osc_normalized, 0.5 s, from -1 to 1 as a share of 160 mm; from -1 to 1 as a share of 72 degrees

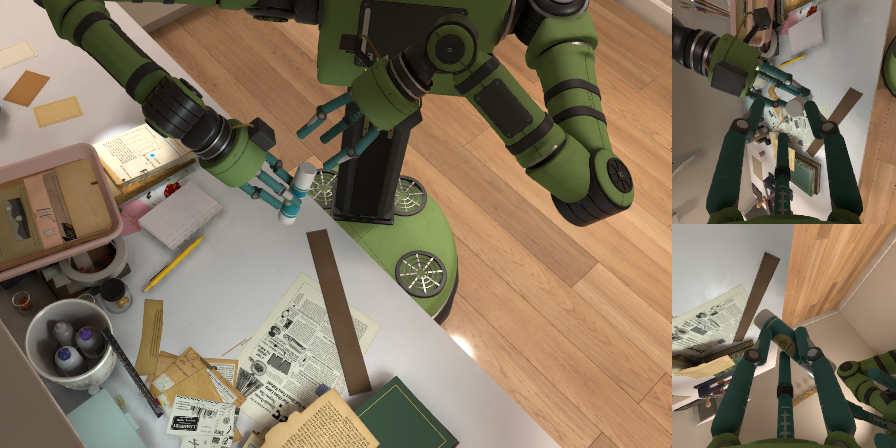R 343 -165 182, 0 64 -77, -97 18 15, 33. L 315 -118 277, 23 -68 -70, -83 24 -51, 53. Camera 907 -107 1024, -52 2 -85, -6 100 6

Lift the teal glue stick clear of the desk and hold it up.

[-0.005, 0.020, 0.011, 0.018, 0.004, -0.004, 1.00, 0.005, -0.006, -0.018, 0.004, -0.004, -0.003, -0.04]
